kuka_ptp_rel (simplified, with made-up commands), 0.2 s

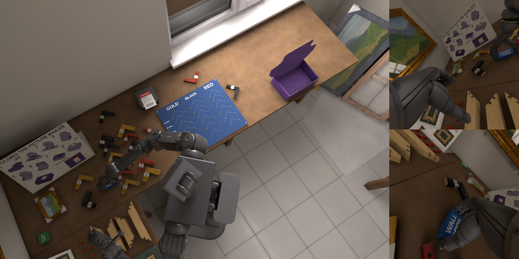R joints 43 13 -65 68 39 -45 8, 559 17 772, 0 0 -100, 75 66 0, 64, tips 13 0 104, 18 78 106, 3 76 105, -11 77 101, -22 69 93. L joints -4 51 -6 126 36 -57 20, 468 274 930, 20 -5 -98, -95 25 -21, 75, tips 13 4 105, 18 -83 105, 3 -82 105, -10 -83 102, -23 -83 88. Torso joints 768. Base. Camera -1 122 2444, 7 -31 -95, -98 -20 -1

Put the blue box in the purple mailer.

R: PTP_REL {A1 0.09, A2 0.02, A3 0.03, A4 0.06, A5 0.08, A6 -0.12, A7 -0.01}
R: GRIP(45.7)
R: SET_thumb({thumb_x 0.8, thumb_y 14.1, thumb_z -0.5})
R: SET_index({index_x 0.0, index_y -7.4, index_z 0.0})
R: SET_middle({middle_x 0.0, middle_y -3.4, middle_z -0.3})
R: SET_ring({ring_x 0.0, ring_y -1.8, ring_z 0.6})
L: PTP_REL {A1 0.05, A2 -0.01, A3 -0.03, A4 -0.05, A5 0.02, A6 0.00, A7 -0.02}
L: GRIP(74.2)
